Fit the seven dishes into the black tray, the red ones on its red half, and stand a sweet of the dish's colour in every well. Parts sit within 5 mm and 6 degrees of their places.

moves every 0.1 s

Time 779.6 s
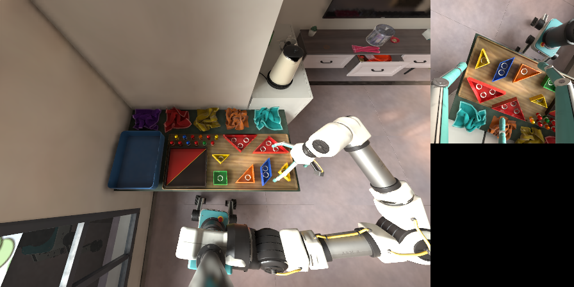C569 R577670291500600500401500510175t500404700i583548700m417548700e632621226

R499499499
R499496499
R499490498e503505502
R498482497501500500500e503503504
R498474497e502496504
R499467497e500489503
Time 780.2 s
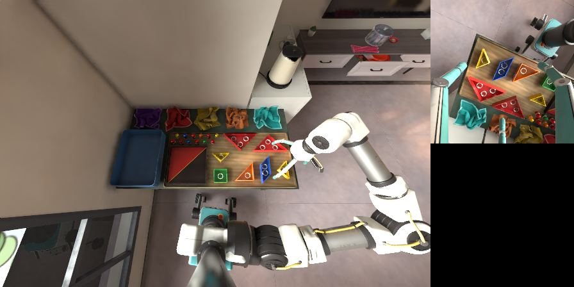C569 R578670295500600500401500510175t500404700i583548700m417548700e633625232

R499465498e499487504
R499466499e499484503
R498467500e498482503
R498468499e498480501
R498471499e498481500
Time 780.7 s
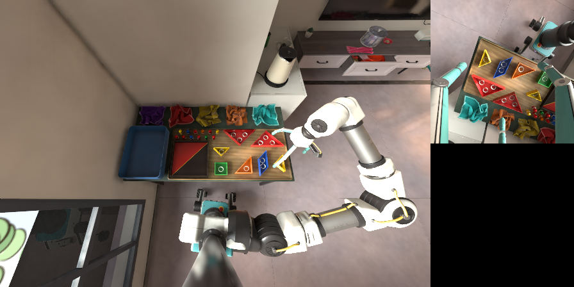C569 R579668307500600501401500510175t500404700i583548700m417548700e633628246

R499475500e499483499
R499474500e499482499
R499471500e499480500
R499469500e498479501
R499469500e498480501
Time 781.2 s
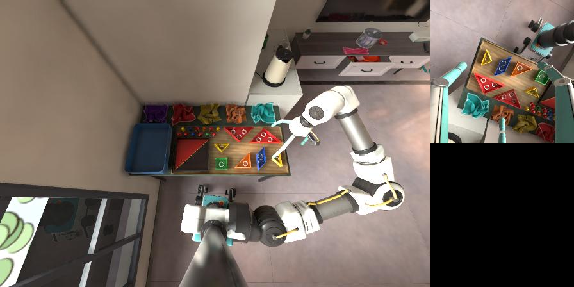C569 R580669320500600501401500510175t500404700i583548700m417548700e634633259

R499472500e498483502
R499474500e499485502
R499479500e499486501
R498485500499500500500
hold
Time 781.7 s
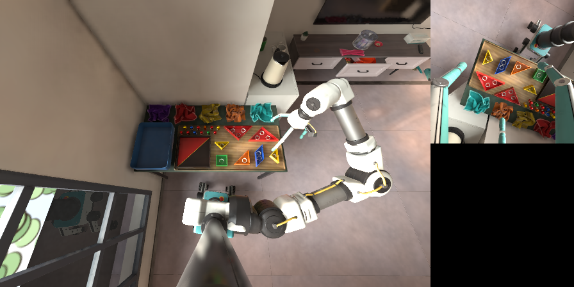C569 R581672329500600500401500510175t500404700i583548700m417548700e634637269

hold
hold
hold
hold
R501501500t500505500i495497500m505497500
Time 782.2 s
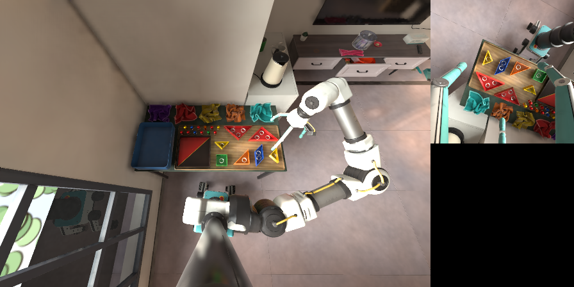C569 R581672330500600499401500510175t500404700i583548700m417548700e633638270

R504504503501498500500t500511500i491495500m509495500e503501492
R511511508501496500500t500512500i490494500m510494500e504501489
R518518514500494499500t500511500i491495500m509495500e505504489
R527528521500491499500t500511500i490495500m510495500
R536537528500489499500t500511500i490495500m510495500
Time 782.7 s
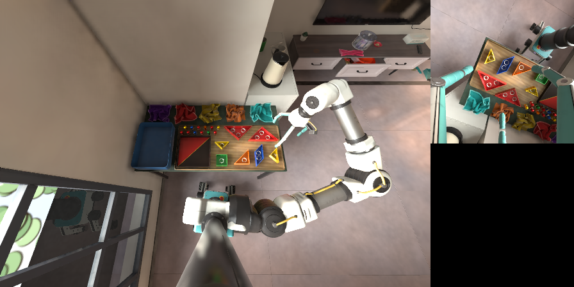C569 R586677334500600500400500505146t500421700i569540700m431540700e634638268

R544545533501487500500t500511500i491495500m509495500
R549550536501485500500t500511500i491494500m509494500
R551554538501484500500t500511500i491494500m509494500
R553555540501484499500t500511500i491494500m509494500
R553555540501484499500t500511500i490494500m510494500
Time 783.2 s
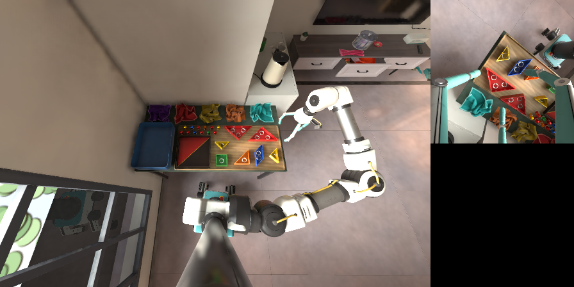C569 R604696348499600499401499486111t500439700i554531700m446531700e635645267

R553555540501483499500t500511500i490494500m510494500
R553554540501483499500t500511500i490494500m510494500e493512519
R553554540501483499500t500512500i490494500m510494500e491514522
R552553539502484499500t500512500i490494500m510494500e489517526
R549551537502485499500t500512500i489494500m511494500
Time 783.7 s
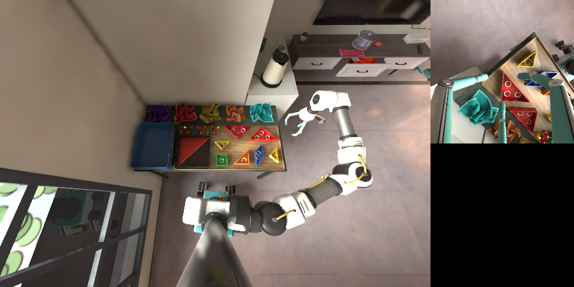C569 R625718364499600499407499464075t500458700i539522700m461522700e632650275

R544546533502486499500t500512500i489494500m511494500
R537538528501488499500t500506500i491495500m509495500
R528528521501491498500t500504500m505497500
R519519514501494498500t500505499i495497499m505497499
R510510508t500502500i499500500m501500500
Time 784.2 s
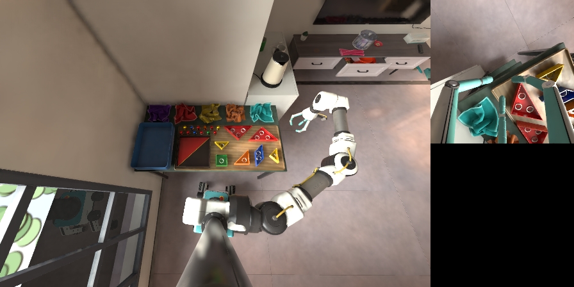C569 R639733374500600500413500450048t500469700i526515700m473515700e626655285

R504504503501498499500
Ri501501500
Rt500499500
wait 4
R498497499
R497496498
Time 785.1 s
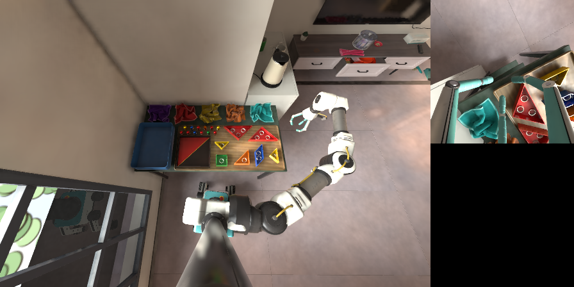C569 R641734376501600500414501449048t500469700i526515699m474515700e626656286

hold
hold
hold
hold
B500502500
B499510500
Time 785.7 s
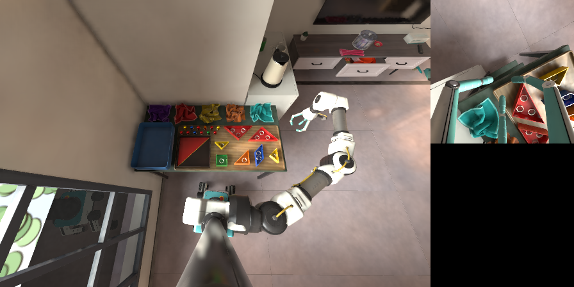C569 R640734376500600501414501449048t500469700i526515699m474515700e626656286

R498498499 B496523500
B494537500
B493550500
B492558500
B491561500
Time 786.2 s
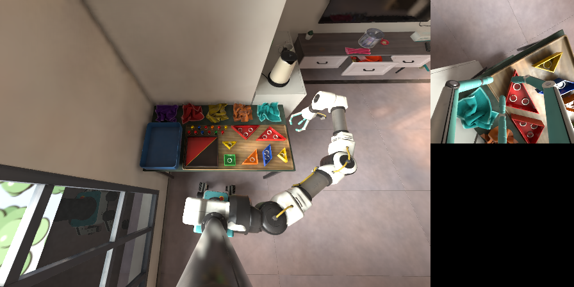C569 R636734376500600501414501449048t500469700i526515699m474515700e622655286

B491559500
B492554500
B493545500
B495534500
B497520500
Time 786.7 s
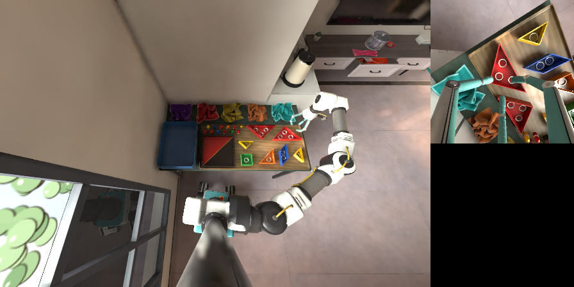C569 R643733375501600500414501449048t500469700i526515699m474515700e629656286

hold
hold
hold
hold
hold
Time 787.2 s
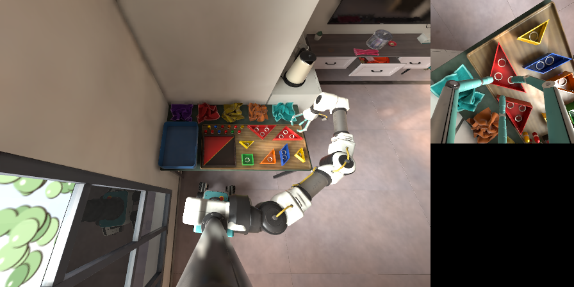C569 R641734375500600500414500449048t500469700i526515699m474515700e626656286

hold
hold
hold
hold
hold
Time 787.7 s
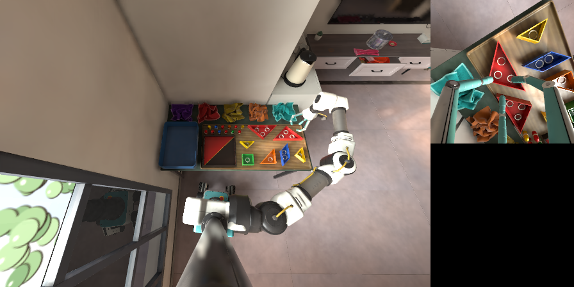C569 R640734376501600500414501449048t500469700i526515699m474515700e626656286

R499503499
R498509499
R498523499
R498537499
R498550499
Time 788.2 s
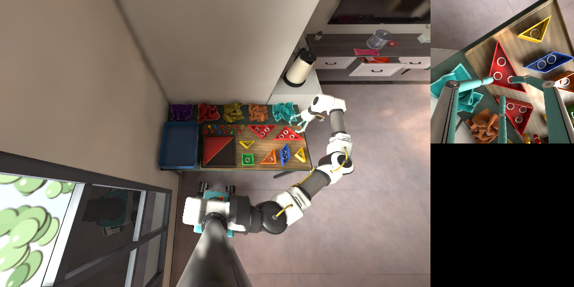C569 R640739376500600500414501449048t500469700i526515699m474515700e626658287

R499556499500500500500
R499550499
R499538499
R499522499500500500500
R498510499
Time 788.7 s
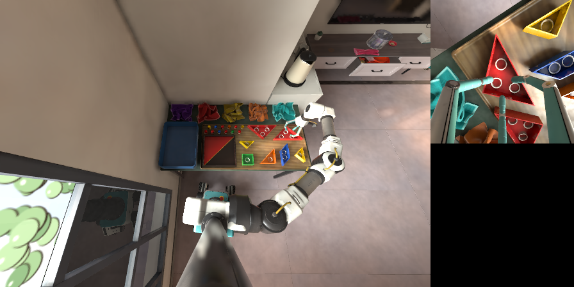C569 R640757376500600500414500449048t500469700i526515699m474515700e623666289

R498503499
hold
hold
hold
R497503498
R496509498
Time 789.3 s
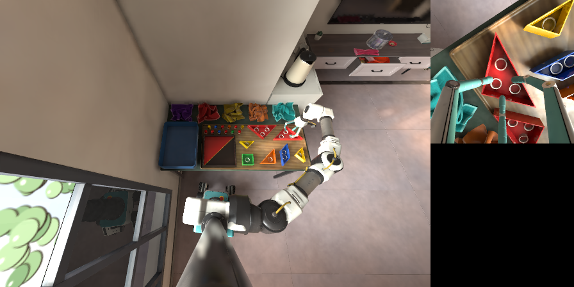C569 R640759376500600500414500449048t500469700i526515699m474515700e623667289

R496514499
R497517499
R498517499
R499516499
R499512499
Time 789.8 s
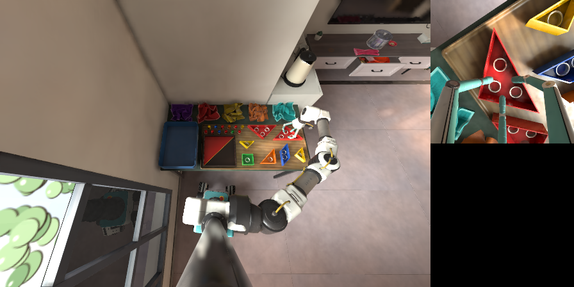C569 R640765376500600500414500449048t500469700i526515699m474515700e621670290

R498508499
hold
Rt500498500i502501500m498501500
Rt500492500i507504500m493504500
R499498498t500490500i510506500m491505500
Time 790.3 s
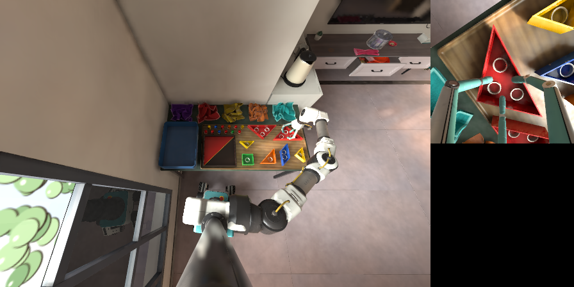C569 R639768376500600500414500449052t500467700i528516699m472517700e621671291

R499497498t500492500i511506500
Rt500494500i511506501m492504500
Rt500494500i512507501m491504500
Rt500493500i513508501m490505500
R499499499t500492500i514508501m490505500
Ri515509502m489505501
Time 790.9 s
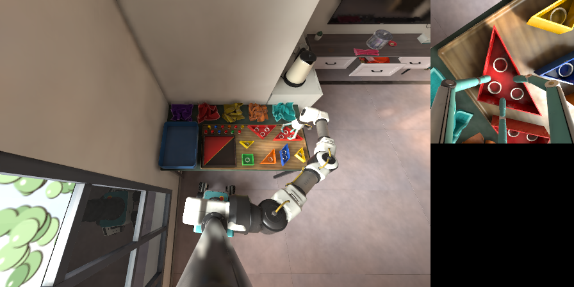C569 R639767376500600500414500449060t500463699i530517698m468519698e621671291

R499498499t500490500i516509501m489505501
R499497499t500490501i517510502m488505502
R499493499t500489501i518510502m487505502
R499488499t500488501i519511501m486506501
R499480499t500488501i520512501m485506501
R498472499t500487501i521513501
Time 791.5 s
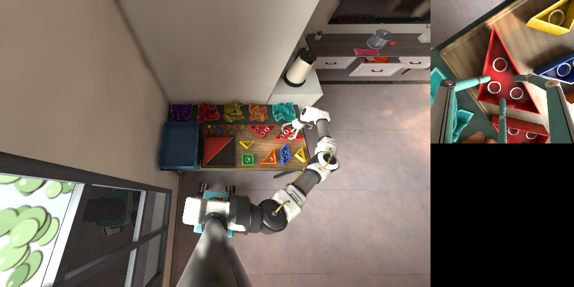C569 R640765376500600500414500449061t500462699i531517699m468519699e621670290

R494468498500498500500t500486501i522513501m484507501
R490467498500495500500i523514501m483507501
R479471496500488500500t500485501i524515501m482508501
R468477495500480500500t500484501i525516501m481508501
R452484493500470500500m480508501
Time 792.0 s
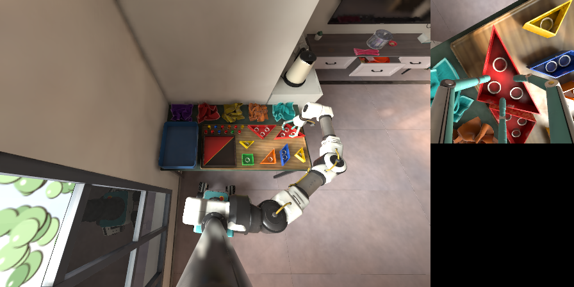C569 R635754375500600500420500440061t500462699i531517699m468519699e624665287

R439491492500461500500t500483501i527517501m479509501
R426495490500453500500t500482501i528518501m478509501
R418497489500448500500i529519501m477510501e499499503
R414498488500445500500t500481501i530520500e497498505
R412498488499443500500i531520500m476511501
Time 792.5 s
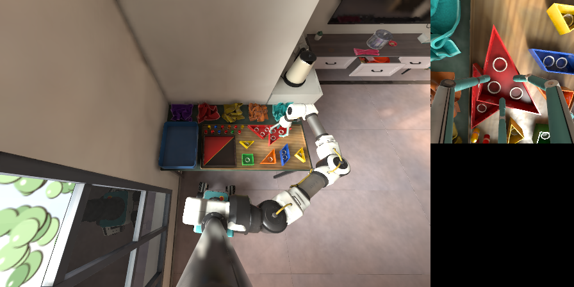C569 R608753372501600500468501405061t500462699i531517699m468518699e626663285

R411498488499443501500t500480501i532521500m475511501
R411498488499443501500t500479501i533522500m474512501
R411498488500443501500i534523499
R412498488500443500500t500478501i535523499m473513501
R412498487500443500500t500477501i536524499m472513501
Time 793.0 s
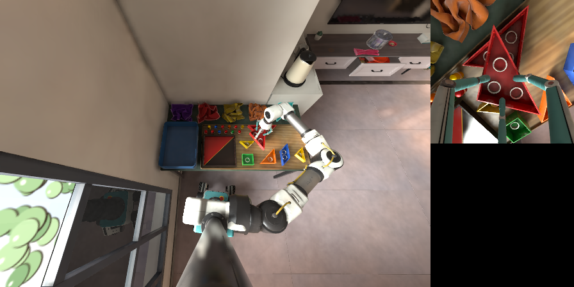C569 R574753368500600500543500410061t500462699i531517699m468519699e621664293

R412498488500443500500i537525499m471514501e472502533
R412498488500443500500t500476501i538525498m470514500e468501535
R412498488500443500500i539526498
R412498488499443500500i540527498m469515500
R412498488499444500500i540527497m468515499
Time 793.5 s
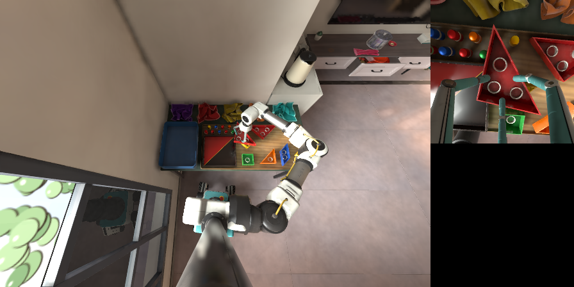C569 R541753363501600500594500465061t500462699i531517699m468519700e608665307

R413499488500445500500m467516499
R417499488500447501500
R426500489500452501500m466516498
R437500491500459501500m465517498
R452501493500469500500i541527497m464517498
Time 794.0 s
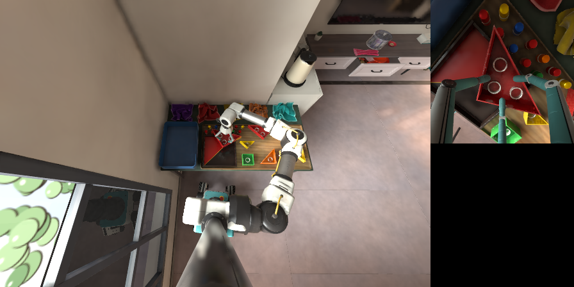C569 R511753359500600500595500533061t500462699i530518699m468519699e589667319

R467501495500478500500
R481500496m463518498
R490499497
Rm462519498
Rm461519498
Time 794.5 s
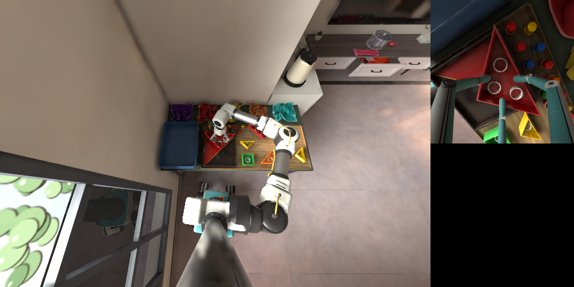C569 R503754357501600500587500550061t500463699i530518699m467519699e583667322

hold
Rm460520497
hold
R499499500501499500500m459520497
R500502501501498500500i542525497m459520497
R501505502502497500500
R501510502
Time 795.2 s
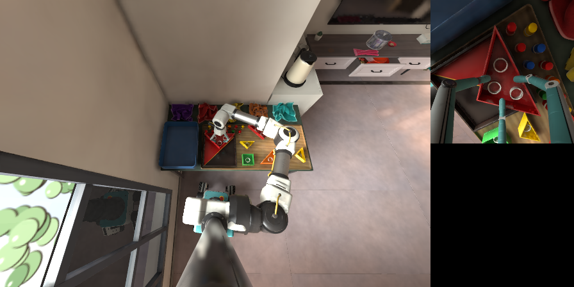C569 R503754358500600500586500551061t500463699i530519699m467519699e583667322

R500514501i542524497
R500517500
R499517499
R499516499i543524497
R499515499
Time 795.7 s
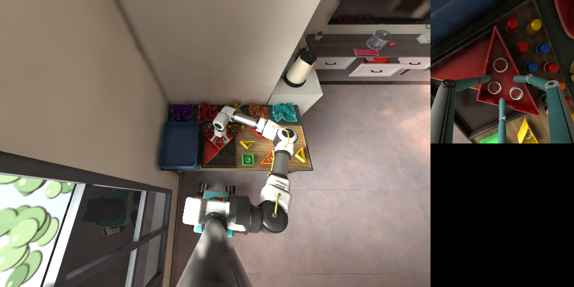C569 R503761358500600501585499552061t500463699i530519699m467519699e583671322

R499511499i543523497
R499508499t500492501i519509502m481509501
R499505499t500502500i503500501m498500501
R499503499t500504500i499498501m502498501
Rt500505500i497497500m503497500
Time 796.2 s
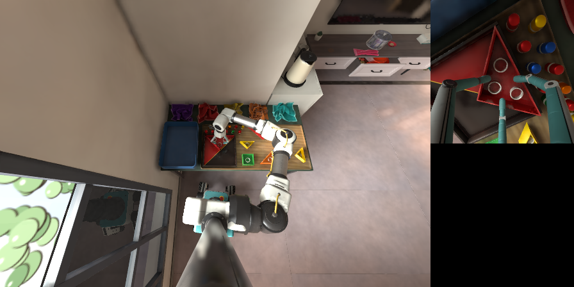C569 R503765358500600501585499552060t500464700i530519699m467520700e582673322

Rt500505500m504497500
Rt500501500i498499500m502499500
Rt500515496i481489495m519489495
Rt500501500i499499500m502499500
hold
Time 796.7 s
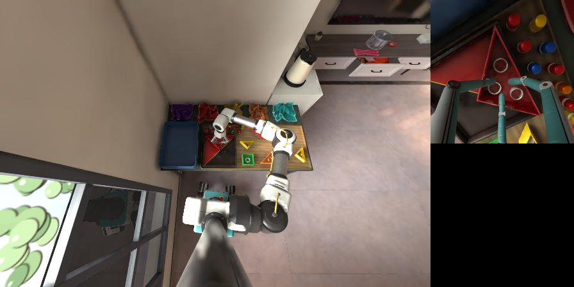C569 R503765358500600501585499552034t500476698i519511698m479512698e582673322

Rt500492502m492505502
hold
Ri501501500
R499500499
hold
hold
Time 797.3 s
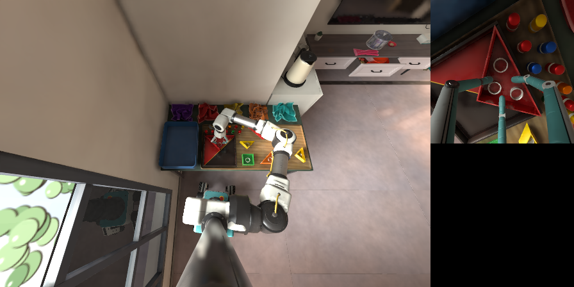C569 R503765358500600501585499552049t500469699i526515699m473515699e582673322

R499490500
R499481500
R502476501500502500500
R507478501500505500500
R517483503500512500500
